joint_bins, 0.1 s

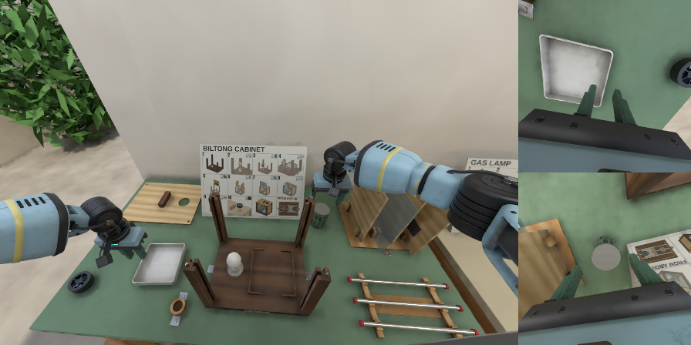R joints 96 36 -93 66 -95 78 -140, 589 -293 130, -1 0 -100, 16 99 0, 85. L joints 106 51 -122 90 -91 57 -146, 484 354 69, 0 0 -100, 10 100 0, 30. Torso joints 471. Base. Head -6 40. Camera 155 -8 660, 76 -8 -65, -10 -100 0

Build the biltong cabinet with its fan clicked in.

127 127 128 126 128 127 127 197 126 127 128 126 128 127 127 71 128 128 128 128 128 128
